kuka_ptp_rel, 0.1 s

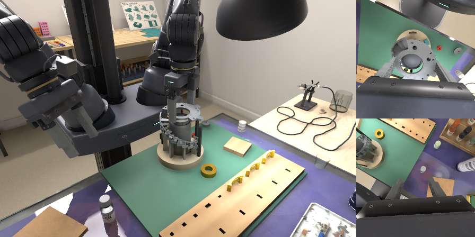R joints -46 -14 -50 125 -20 45 -32, 363 -260 199, 35 25 -91, 57 -82 -1, 61. L joints -35 24 1 111 -19 59 -114, 351 31 166, -1 0 -100, -31 95 0, 94. Torso joints 445. Base. Camera 795 -361 488, -66 56 -51, 65 76 0

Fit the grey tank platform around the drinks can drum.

L: PTP_REL {A1 0.07, A2 -0.06, A3 0.01, A4 0.19, A5 -0.07, A6 -0.31, A7 -0.11}
L: GRIP(87.6)
